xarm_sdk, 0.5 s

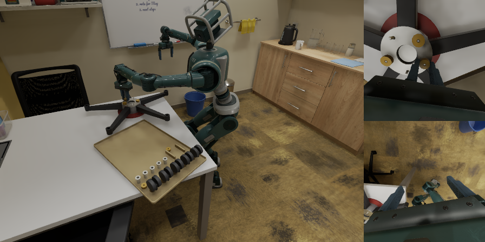R 367 -401 233, 1 0 -100, -70 -72 -1, 110. L 584 90 87, 0 0 -100, 96 -28 0, 25. Base. Camera 84 1297 733, 8 -83 -56, -100 -9 -1
right.set_servo_cartesian([367.5, -400.9, 232.7, -179.6, -0.5, -44.2])
right.set_gripper_position(850)
left.set_servo_cartesian([583.6, 89.5, 86.7, -179.9, -0.1, 73.9])
left.set_gripper_position(190)
base.move(0.0, 0.0, 0.0)

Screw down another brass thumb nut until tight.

right.set_servo_cartesian([367.9, -401.0, 232.1, -179.7, -0.4, -44.2])
left.set_servo_cartesian([585.9, 91.0, 86.6, -180.1, -0.1, 3.9])
left.set_gripper_position(54)
base.move(0.2, -0.1, 0.0)
